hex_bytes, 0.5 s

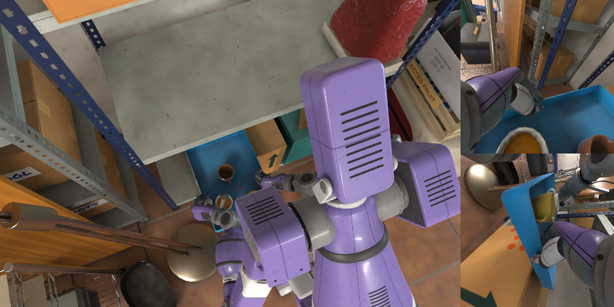R 118 1231 383, -26 70 66, -93 1 -37, 0, tips 16 40 124, 22 52 125, 3 52 125, -13 53 121. L -127 1225 294, -9 73 68, 96 -12 26, 0, tips 15 -38 123, 21 -50 124, 5 -50 124, -13 -50 122. Camera 1702, -1 93 36, 100 1 0

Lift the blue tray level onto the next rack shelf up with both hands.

6C88006DB800800800FFB8008008007FF7F27F78067F27F48008008009328336C2800800800FFF800800800800800800800800800800800800
